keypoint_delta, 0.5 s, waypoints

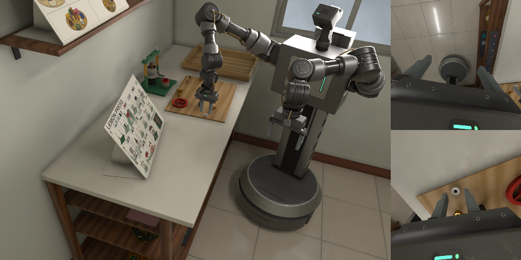R 105 959 1384, 0 100 0, -91 0 41, 38. L 381 767 931, 0 100 0, -79 0 61, 110. Base. Camera 1001, 3 62 78, 100 -5 0

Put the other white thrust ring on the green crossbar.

R500519500500499498501499499 L500500500 B499500500
